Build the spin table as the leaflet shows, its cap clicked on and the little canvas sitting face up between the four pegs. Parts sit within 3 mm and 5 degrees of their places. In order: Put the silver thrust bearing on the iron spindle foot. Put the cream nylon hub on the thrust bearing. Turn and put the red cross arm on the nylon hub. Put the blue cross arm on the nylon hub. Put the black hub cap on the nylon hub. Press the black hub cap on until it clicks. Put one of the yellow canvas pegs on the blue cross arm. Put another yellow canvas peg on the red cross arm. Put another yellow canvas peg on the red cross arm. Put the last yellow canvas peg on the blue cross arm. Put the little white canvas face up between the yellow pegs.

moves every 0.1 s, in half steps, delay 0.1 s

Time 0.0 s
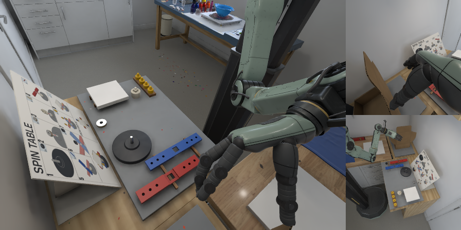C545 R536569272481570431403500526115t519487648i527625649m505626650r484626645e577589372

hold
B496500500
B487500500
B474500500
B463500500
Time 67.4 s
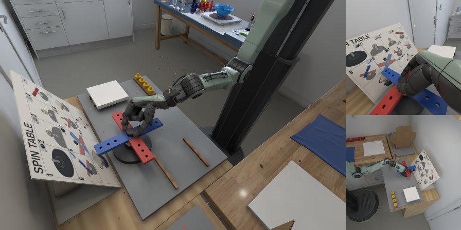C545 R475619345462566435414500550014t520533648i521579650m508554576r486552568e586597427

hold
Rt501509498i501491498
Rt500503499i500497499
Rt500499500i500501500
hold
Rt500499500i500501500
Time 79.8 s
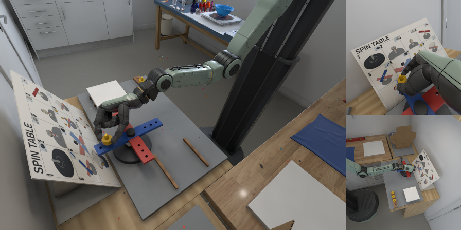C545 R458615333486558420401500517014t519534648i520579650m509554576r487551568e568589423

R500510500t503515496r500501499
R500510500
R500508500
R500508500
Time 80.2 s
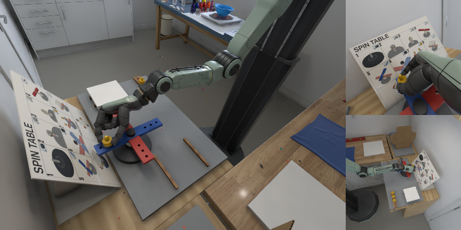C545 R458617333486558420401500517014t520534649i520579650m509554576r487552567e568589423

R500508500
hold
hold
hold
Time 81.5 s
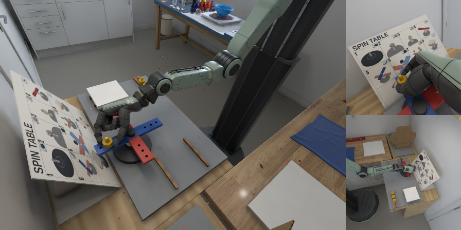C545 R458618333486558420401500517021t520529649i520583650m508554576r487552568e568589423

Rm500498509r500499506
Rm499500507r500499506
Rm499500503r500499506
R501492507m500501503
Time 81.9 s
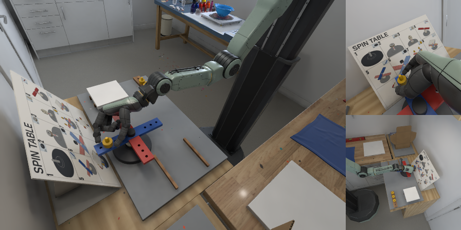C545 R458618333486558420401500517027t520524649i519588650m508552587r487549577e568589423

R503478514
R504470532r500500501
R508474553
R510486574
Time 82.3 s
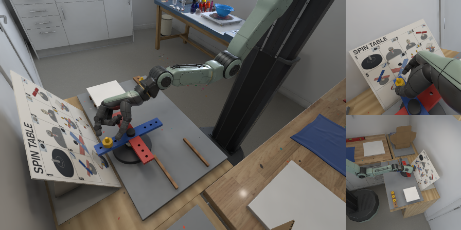C545 R459614338486558420401499517027t520524649i519588650m508552589r487549579e570590425

R510494589
R510498598503498499500
R511500601
R512500599
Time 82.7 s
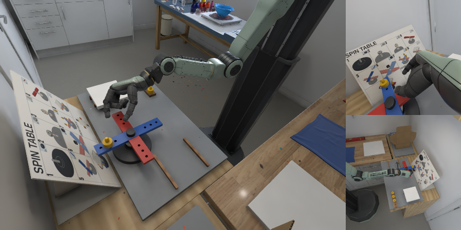C545 R461612358486559420401500516027t520524649i519588650m508552589r487549579e576595435

R512502599
R509502600
R509500600503498499500
R509500600
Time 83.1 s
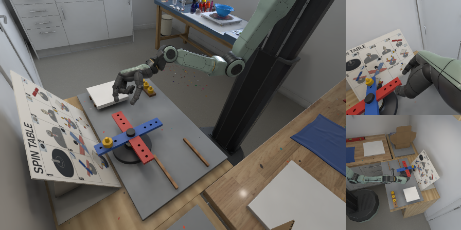C545 R464612383487560421401500516027t520524649i519588650m508552589r487549579e584599445

R511502601
R511500601
R511500601503498499500
R511502601
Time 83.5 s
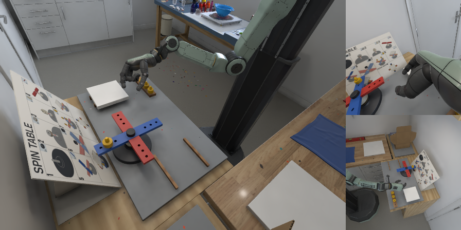C545 R467612403487560421401500516027t520524649i519588650m508552589r487549579e588600449

R509504600
R509510600
R510518598503498499500
R509526595
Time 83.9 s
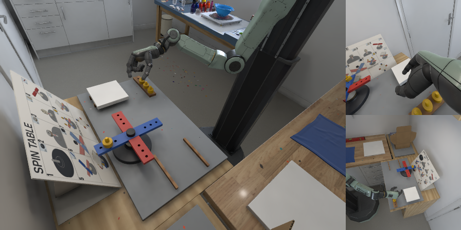C545 R469614426488561422401500515027t520524649i519588650m508552589r487549579e589600454

R509534595
R509540591
R508540588503498499500
R509536580
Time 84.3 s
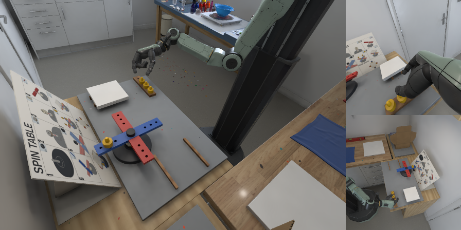C545 R471622446489562422401500514027t520524649i519588650m508552589r487549579e589600459

R508532567
R505524550
R504518537503500499500
R504512521
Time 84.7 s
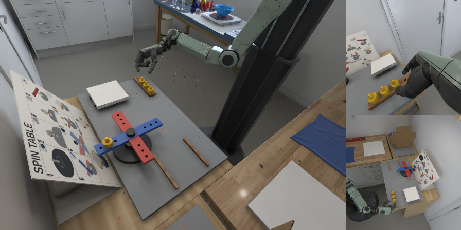C545 R473629461490562422401500513027t520524649i519588650m508552589r487549579e586598465

hold
R499500502
hold
hold
R497504481
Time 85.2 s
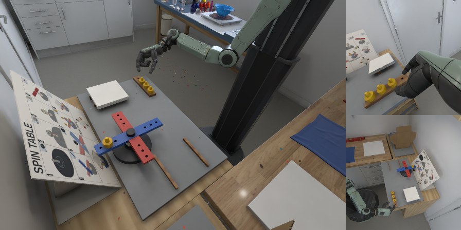C545 R473629462490563423401500513027t520524649i519588650m508552589r487549579e585598465

R493510465
R494514454
R493516451
R493520460
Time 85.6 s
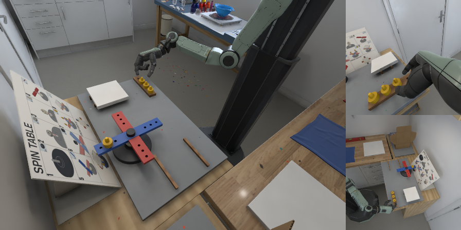C545 R472632453490563423401500513027t520524649i519588650m508552589r487549579e587599462

R496522474
R497518486
R499512491
hold
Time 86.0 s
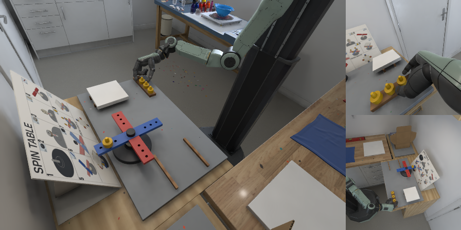C545 R471636449490563423401500513027t520524649i519588650m508552589r487549579e587599461

R501502498
hold
R500500500500498500500
hold
hold
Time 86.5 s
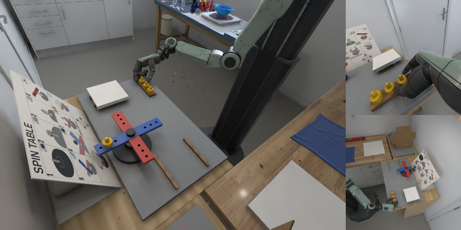C545 R471636449490563423401500512027t520524649i519588650m508552589r487549579e587599461

Rt500502500i500497500
Rt500506500i501493500
Rt500509500i501490500
Rt500510500i502489500
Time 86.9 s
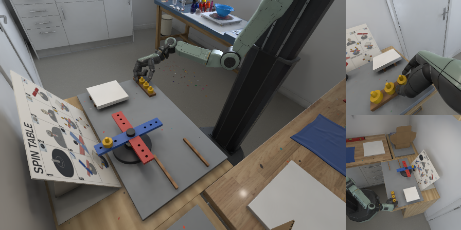C545 R471636449490563423401500512019t520529649i520582650m508552589r487549579e587599461

Rt500510500i501494500
Rt500501499i500496499
Rt500506498i501491497m500500498r500500498
Rt501512496i502485495m500500496r500500496
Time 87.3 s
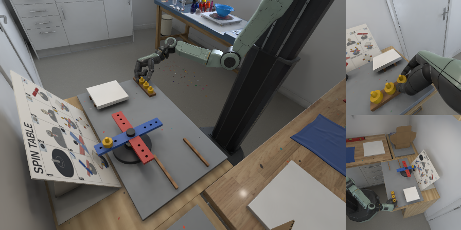C545 R471636449490563423401500512015t519531649i520578650m508553589r487549579e587599461

R500498500t501515496i502485496
R500486500t502516496m500500496r500500497
R501472498m500500496r500500497
R503456493m500500496r500500497
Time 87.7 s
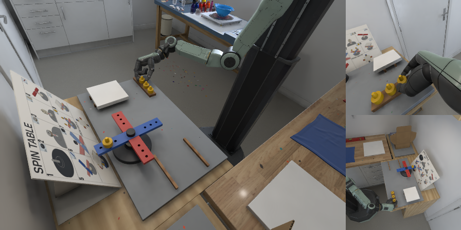C545 R471633449490563423401500513014t519532648i520577650m508553584r487549574e587599461

R503442484500502500500m500500496r500500497
R505432463500504500500m500500496r500501497
R510430441500506500500
R513436423500506500500m500500497r500501497
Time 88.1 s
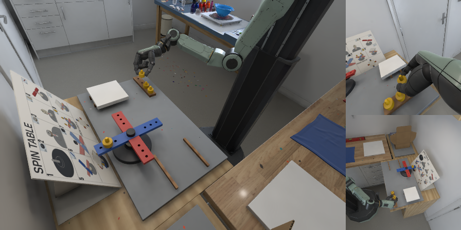C545 R472621443488563423401500515014t519532648i520577650m509553579r487549571e589600459

R514446412499506502500
R512468405497506501500i502485496m500501498r500501498
R515486400498506499500
R514496397500506500500r500502499
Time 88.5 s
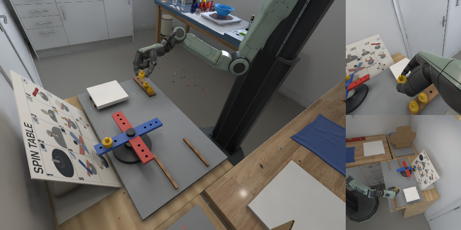C545 R474611423484563424402500520014t519532648i520577650m509553576r487551568e595601454

R514500397499506502500
R516500398497506501500
R516500396498506499500
R516500398500506500500
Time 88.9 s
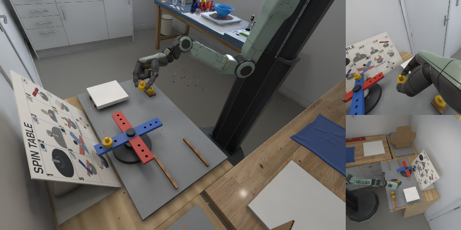C545 R478611396480563425403500526014t519532648i520577650m509554576r487552568e601602449

R516500398499506502500
R514500397497506501500
R514500397500506500500
R516500396500506500500
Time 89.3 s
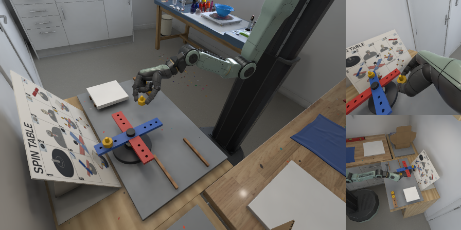C545 R480611376477563426405500530014t519532648i520577650m509554576r487552568e600602446

R516500396498506499500
R516500398500506500500
R513500399500506500500
R514502402500506500500
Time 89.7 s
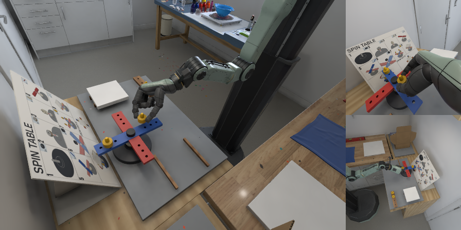C545 R484611350472563427407500536014t519532648i520577650m509554576r487552568e594600436

R513506408500506500500
R512510422500506500500
R510512437
R508510456498502499500
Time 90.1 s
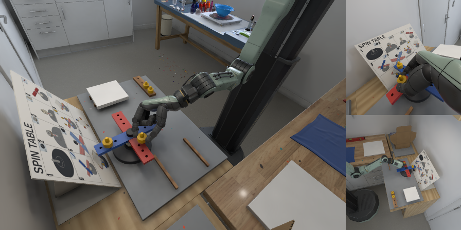C545 R486613332469563429408499539014t519532648i520577650m509554576r487552568e590597426

R505506474
R503502488
hold
hold
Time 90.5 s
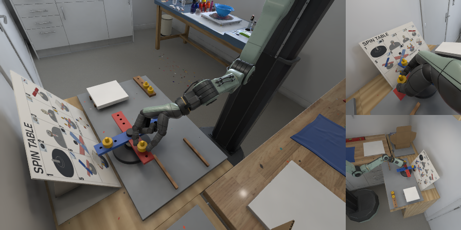C545 R487614328469563428408500540014t519532648i520577650m509554576r487552568e589596424

hold
R499502502
R499504502
R500508500
R500508500
R500508500
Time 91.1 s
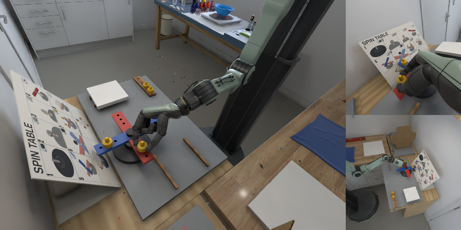C545 R487615329469563429408500540014t519532648i520577650m509554576r487552568e589597424

R500508500
R500510500
R500510500
R500508500
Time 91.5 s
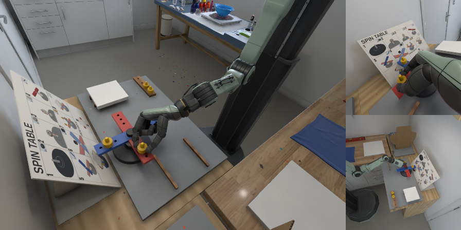C545 R487617328469563428408500540014t519532648i520577650m509554576r487552568e589597425

R500508500
hold
hold
hold
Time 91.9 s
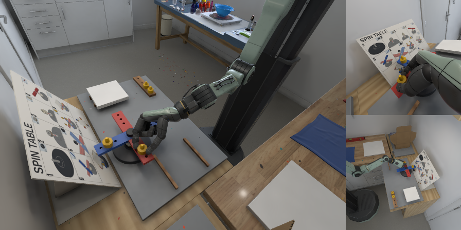C545 R487619328469563428408500540014t520532648i520577650m509554576r487552568e589597425

hold
Rt501508498i501492498
Rt499500500i500499500
Rt500499500i500501500
hold
Rt500499500i500501500
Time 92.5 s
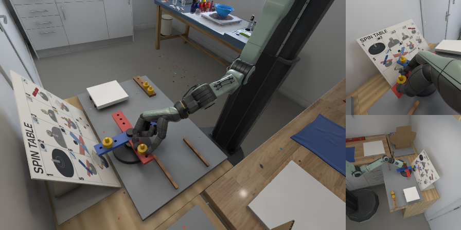C545 R487619328469563428408500540017t519530649i520579650m509554576r487552568e589597425

Ri500501500
Rt500495500i499505500m500500501r500500501
Rt500493500i499509499m500499506r500498505
Rt500494500i499507499m499500507r500499506
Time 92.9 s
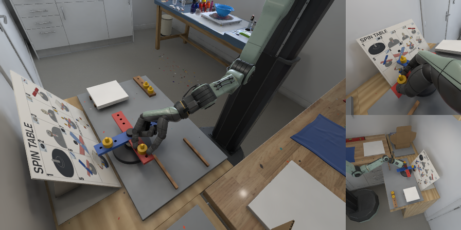C545 R487619328469563428408500540019t519529649i520581650m509554576r487552568e589597425

Rt500498500i500504500m499500507r500499506
Rm500500507r500499506
Rm500498505r500498505
R502492505m500499504r500498504
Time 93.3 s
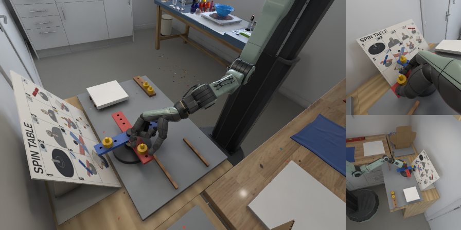C545 R487619328469563428408500540027t519524649i520588650m508553586r487550576e589597425

R506476516
R507470534
R502474557500498500500m500501501r500500501
R495486578500494500500
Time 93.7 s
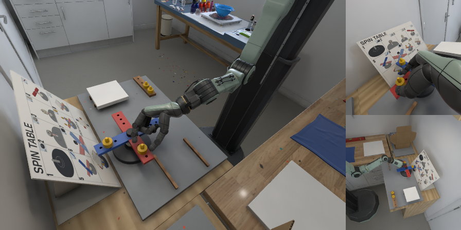C545 R488614334469563428408500540027t519524649i520588650m508552589r487548579e592598429

R489494596500492500500
R490498605500492500500
R489500606500490500500
R490500605500490500500
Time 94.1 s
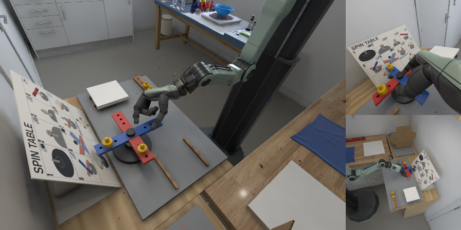C545 R487613353473563427406500535027t519524649i520588650m508553589r487548580e597601439

R490500605502492501500
R490500605502492501500
R490500605500492500500
R489500606500492500500
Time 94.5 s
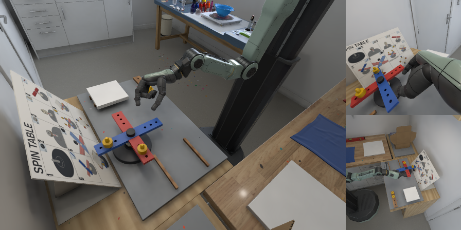C545 R484612379479563425404500527027t519524649i520588650m508553589r487548580e604602448

R488500604500492500500
R488500604501492498500
R490502605503492499500
R490506605502492501500
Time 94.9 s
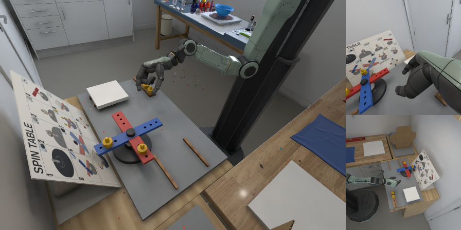C545 R483612400483563424402500522027t519524649i520588650m508553589r487548580e605602450

R488512604500492500500
R489522602501492498500
R490534600503492499500
R489540596502492501500
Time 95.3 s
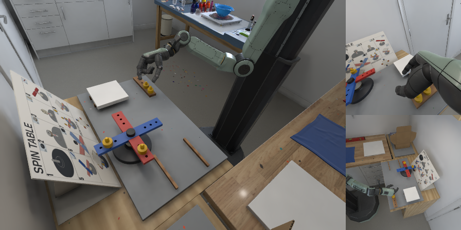C545 R481615423488563423401500515027t519524649i520588650m508553589r487548580e601602453

R491542592501492498500
R491538583501492498500
R492534570503494499500
R495526552503496499500
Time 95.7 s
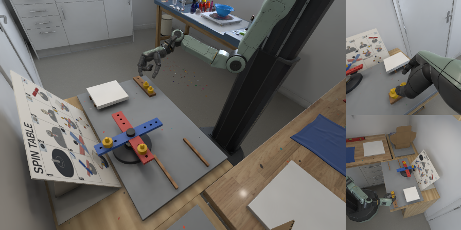C545 R479624444493563423400500509027t519524649i520588650m508553589r487548580e593601458

R497518538
R499510523502498501500
R499504508
hold
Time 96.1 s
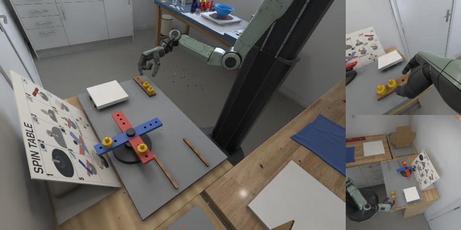C545 R478628454495564423400500506027t519524649i520588650m508553589r487548580e589599462

hold
hold
R501506483
R500514465
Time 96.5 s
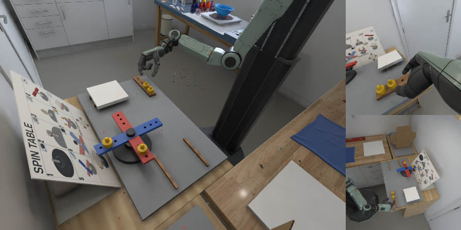C545 R478629453495564423400500506027t519524649i520588650m508553589r487548580e589600462

R500518454
R499518452
R499520461498502499500
R501522472
